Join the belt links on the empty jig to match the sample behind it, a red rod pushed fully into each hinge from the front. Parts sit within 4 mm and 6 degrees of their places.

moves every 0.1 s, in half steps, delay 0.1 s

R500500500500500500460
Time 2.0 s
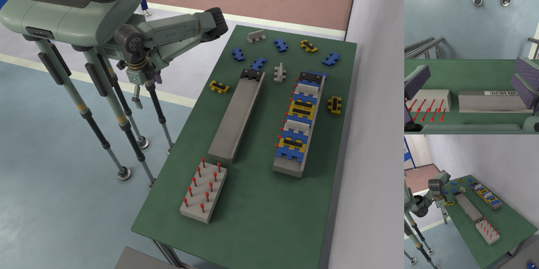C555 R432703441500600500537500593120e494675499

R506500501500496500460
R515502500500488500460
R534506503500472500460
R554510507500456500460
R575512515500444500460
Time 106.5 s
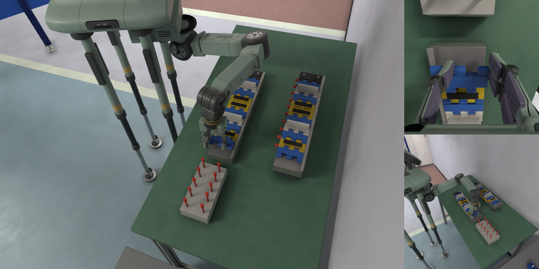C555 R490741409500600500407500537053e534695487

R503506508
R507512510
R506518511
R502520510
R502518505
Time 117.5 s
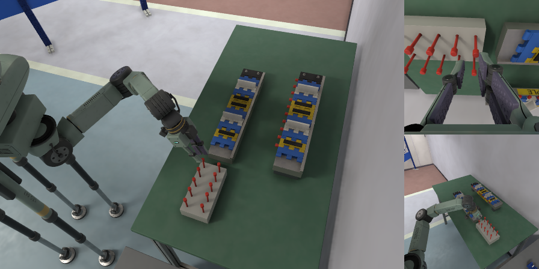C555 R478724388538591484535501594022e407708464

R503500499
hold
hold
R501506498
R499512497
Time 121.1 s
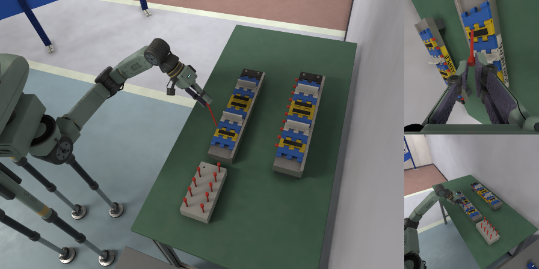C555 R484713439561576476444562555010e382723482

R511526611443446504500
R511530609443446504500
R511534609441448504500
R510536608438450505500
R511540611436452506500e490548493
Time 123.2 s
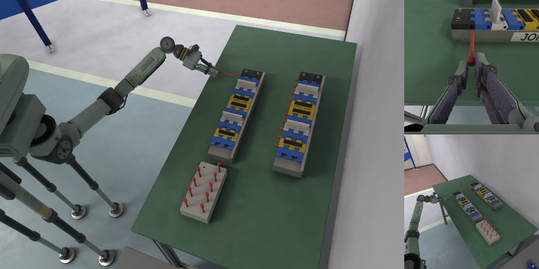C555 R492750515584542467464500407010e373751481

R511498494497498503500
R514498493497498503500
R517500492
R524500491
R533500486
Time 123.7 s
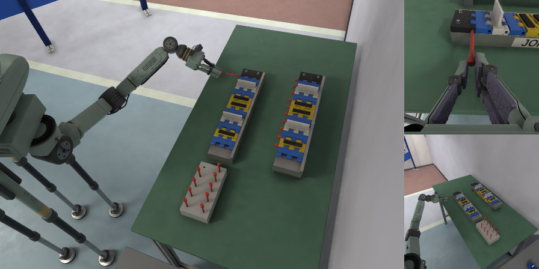C555 R496750513584543467465496406010e376750480

R541498484
R545500483
R548500482
R548500482
R545500483
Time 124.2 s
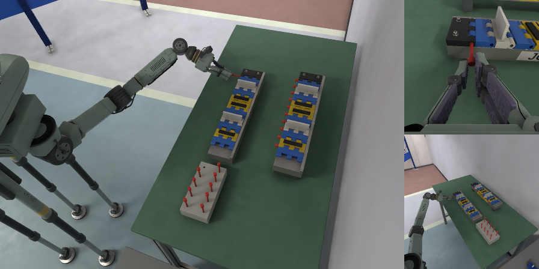C555 R508750509584543467465496406011e384745478

R540500485
R527498488
R517498492
hold
hold
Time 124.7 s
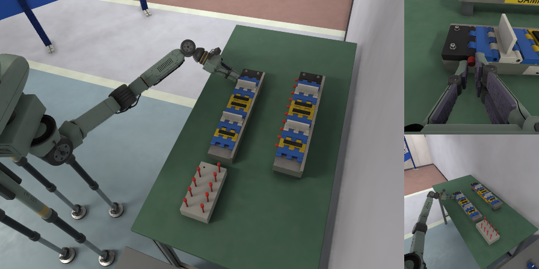C555 R515750506584543467465496406011e392741474

hold
hold
R498498499500500500511
hold
hold
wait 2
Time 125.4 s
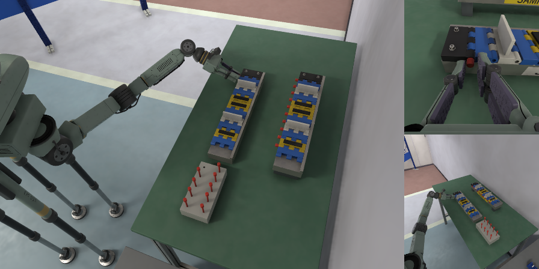C555 R515749505584543467465496406022e391741474

hold
hold
R489496504
R477488507
R463478503507504499500
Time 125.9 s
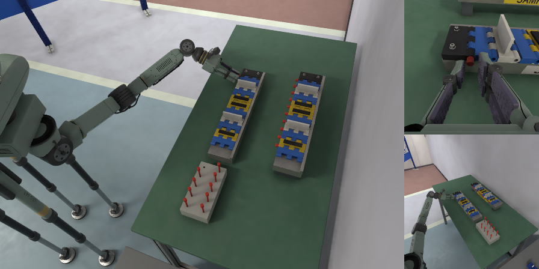C555 R514749506584543467465496406022e391742475

R459468490517510497500
R465462457536518494500
R476460423554528492500e471518511
R486460397565538493500
R489458385571544493500
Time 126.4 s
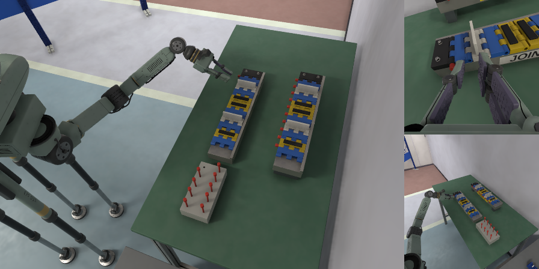C555 R505739495581550469451527417022e381746479

R489460385572548492500
R490462383570550493500
R490462383567552493500
R489462380567554493500
R489468380566558495500
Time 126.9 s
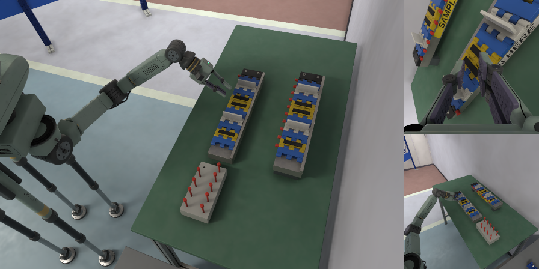C555 R502729463572564472431569479022e381740481

R489478385563558496500
R489484385562560495500e537452486
R488488382559562496500e542454480
R489492385555564499500e548452473
R489494385554566498500
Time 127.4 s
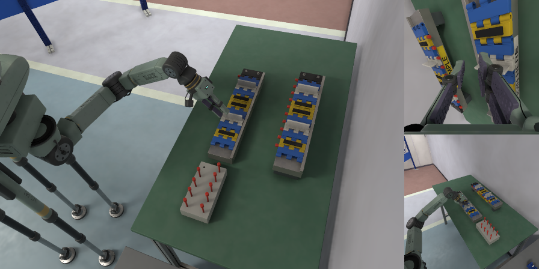C555 R498724431561576477445561557022e390726478

R488500384554568498500
R488500387551566499500
R489500385548568500500
R488502387545570503500
R490502398539564502500
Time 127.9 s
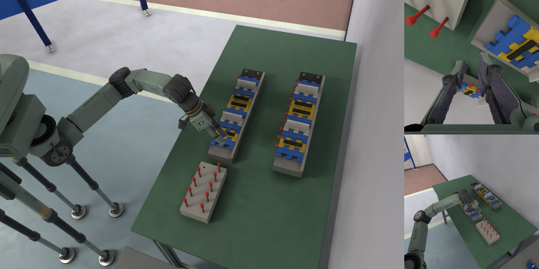C555 R495723403549585482492525596022e404711467

R491502414530556501500e546478444
R494502438522540501500
R498502466513522501500
R500500487504510500500
hold
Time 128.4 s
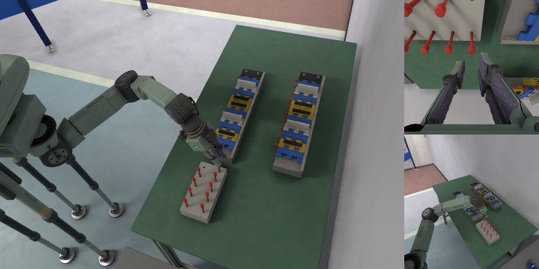C555 R493724382540591485536500593022e414705454

R500500500
hold
hold
R499506502
R499512502
R499522502
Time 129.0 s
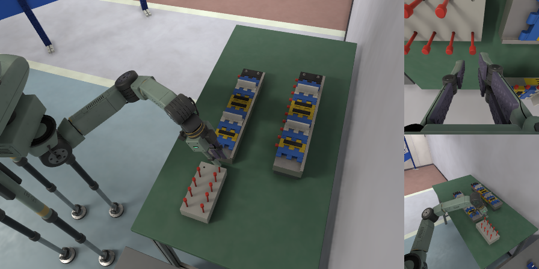C555 R493725382540590485536500593022e414705454

R499528502
R499524502
R499516502
hold
hold
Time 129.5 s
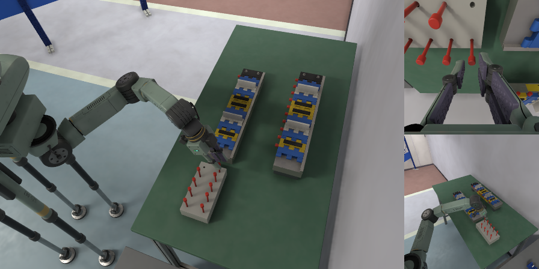C555 R493730383540590485536500593022e413708456

R500500500500500500485
hold
hold
hold
hold
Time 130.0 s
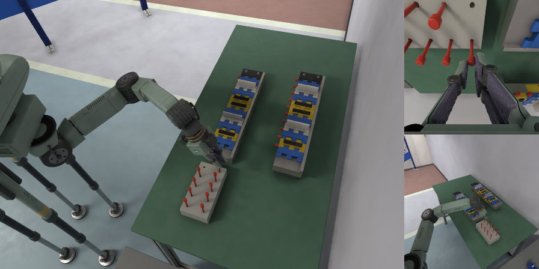C555 R493730383540590485536500593011e413708456

hold
hold
R500500500500500500504
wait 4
R500482500
R500460500
R498428499
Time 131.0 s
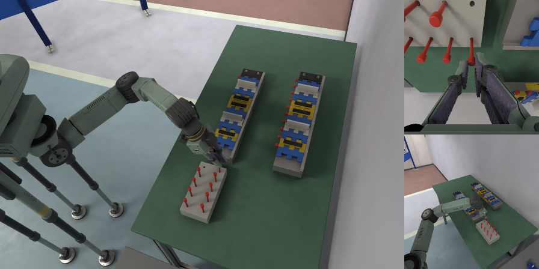C555 R493728383540590484536500593010e413708456

R498406504499498502500
R500408520493488501500
R499430539486474498500
R499464570475454497500
R497492593464440497500e454536567
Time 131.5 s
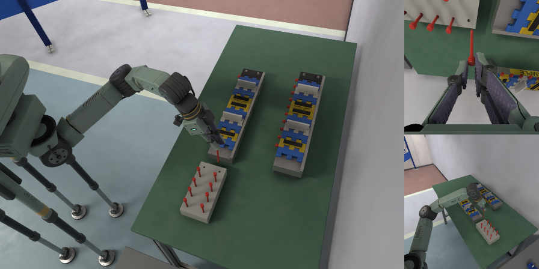C555 R493707389542589483523507597010e412697454

R497510607457434498500
R497516611453432501500
R496518608453434502500
R496518608451436502500
R496520608451438502500
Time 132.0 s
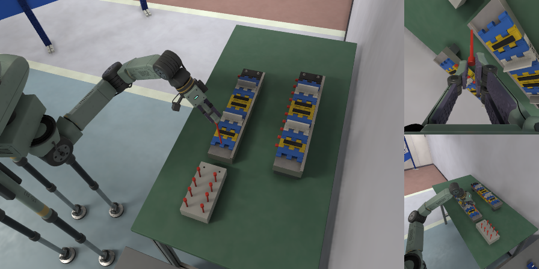C555 R492709415554582478469543585010e397709472

R495522610448438502500
R495524610444440503500
R495526610442442502500e449572525
R496528608441444504500e455570517
R497530607440446505500e457562511
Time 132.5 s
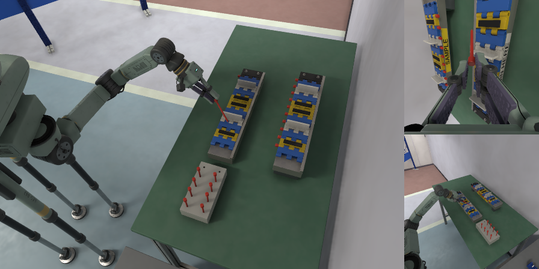C555 R491716445566570473434571525010e381727483

R495534610438446506500e460564506
R495538610438450506500
R497542607438452506500
R496544608435454507500
R494546608432456508500
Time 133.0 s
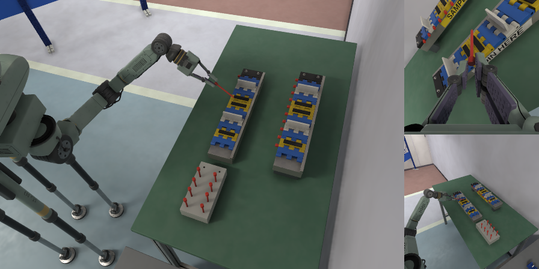C555 R490726478577557469437555444010e371743484

R495548606432458508500
R497556593439464507500
R497560573452474504500
R498564552467482505500
R500558533479488503500
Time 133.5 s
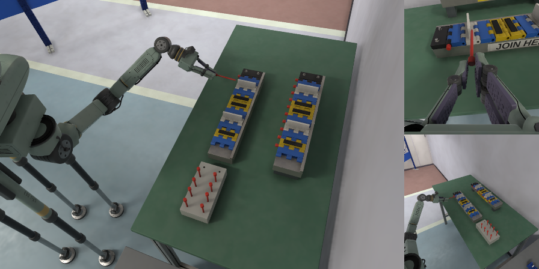C555 R489741502583544466459508409010e368753482

R500544520488492503500
R499524511495496502500
R498510504
R500504500500500500500
hold
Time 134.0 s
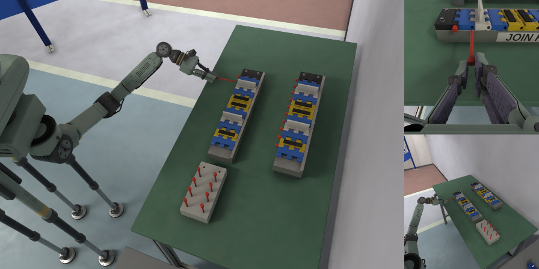C555 R489750506584543467463500407010e367757480

hold
R503498499
R505498498498500499500
R509500495
R514502493497498501500
R522500490
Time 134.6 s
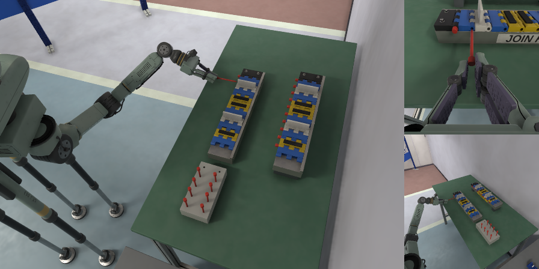C555 R490749506584542467463499407010e368757480

R527500488
R537500486
R546500482
R551500480
R551500480
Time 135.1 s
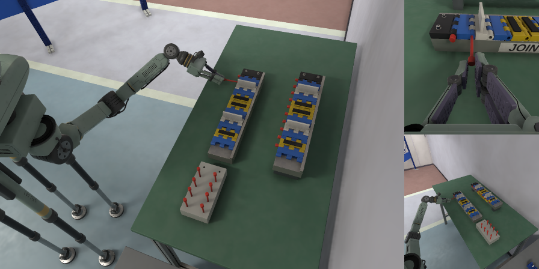C555 R499750502584543467464498407010e374755479

R549500481
R543500483
R532500488
R519500493
R508500497
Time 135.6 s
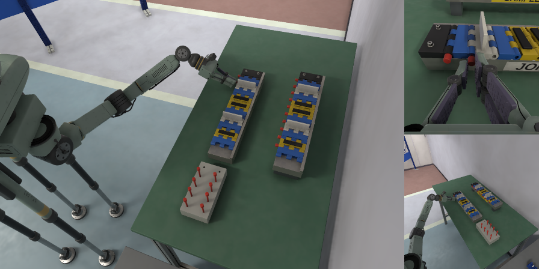C555 R511750497584543467464498407010e383750476

hold
hold
R500500500
R498500499500500500511
hold
hold
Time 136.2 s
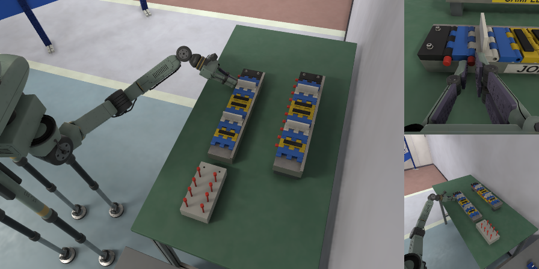C555 R512750497584543467464498407015e384750476

hold
hold
hold
R489494504
R480488506503502499500
R467480500510504498500
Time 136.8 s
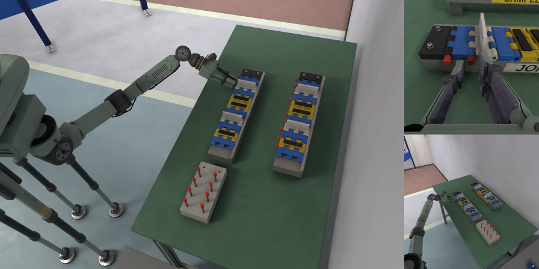C555 R510749497584543467464499407021e383750477

R458474485519510498500
R460468453537520495500
R470468422555530495500
R475470402565538493500e486498507
R475468392570544491500
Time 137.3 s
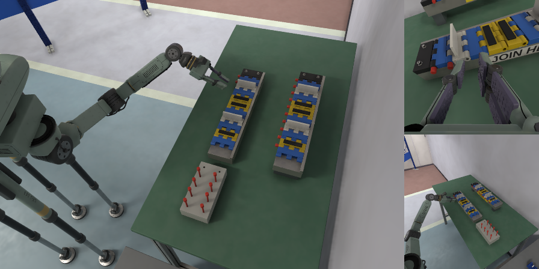C555 R501742488581549468452525416021e375752480

R476470390570546493500
R476470390570548493500
R475472387569552494500
R476476390566554495500
R475476387564556494500
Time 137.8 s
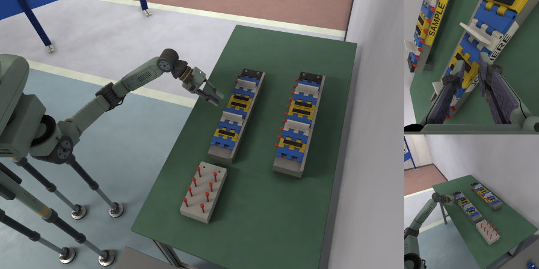C555 R494733456572564472431570483021e374745482

R474478389562558495500
R476480390559558496500
R474482389559562496500
R474484393555562499500e548444482
R475486392554564498500
